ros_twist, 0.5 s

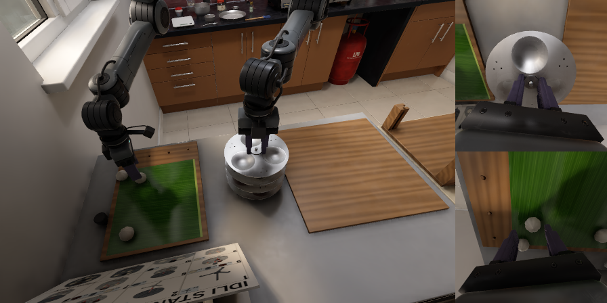R 278 -376 66, 0 0 -100, 98 22 0, 54. L 362 -11 148, 0 1 -100, 24 97 0, 29. Base. Camera 755 -148 587, -67 10 -74, 20 98 -5

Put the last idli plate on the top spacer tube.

right_twist: {linear: {x: 0.006, y: 0.004, z: -0.027}, angular: {x: 0.00, y: 0.00, z: 0.00}}
right_gripper: {position: 0.054}
left_twist: {linear: {x: -0.001, y: -0.001, z: 0.000}, angular: {x: 0.00, y: 0.00, z: 0.00}}
left_gripper: {position: 0.016}
cmd_vel: {linear: {x: 0.000, y: 0.000}, angular: {z: 0.000}}
